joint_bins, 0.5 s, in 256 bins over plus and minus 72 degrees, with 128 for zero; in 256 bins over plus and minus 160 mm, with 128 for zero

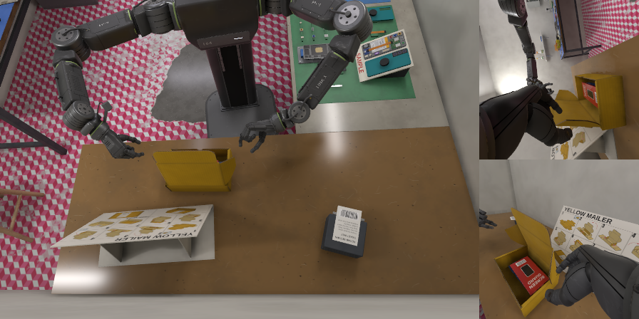R joints 115 76 -114 94 127 -53 2, 519 -322 210, -16 52 -84, 97 26 -2, 20, tips 13 16 104, 13 61 105, 5 36 62, -8 33 55, -18 33 50. L joints 111 40 -130 98 28 29 4, 556 30 180, 64 -57 -52, 55 81 -20, 18, tips 13 -18 104, 13 -61 105, 5 -36 62, -9 -34 55, -18 -33 49. Torso joints 661. Base. Camera 976 56 1089, -38 -6 -92, 11 99 -11

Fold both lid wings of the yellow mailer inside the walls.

117 121 130 119 137 131 116 24 128 133 128 129 121 128 128 128 128 128 128 128 128 128 128 128 121 128 123 127 132 132 57 128 128 128 128 128 128 128 128 128 128 128 128 128 128 128 128 128 128 128
